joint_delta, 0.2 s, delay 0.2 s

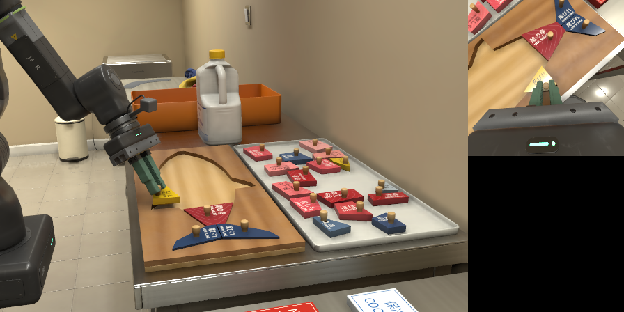R joints -4 15 135 -73 20 107, 406 -69 61, 41 -29 -86, -58 -81 0, 12. Torso joints 450. Base. Camera 372 -1033 417, 19 94 -30, 98 -20 -2

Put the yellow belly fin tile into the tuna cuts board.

R521518510404486580488 B500500500
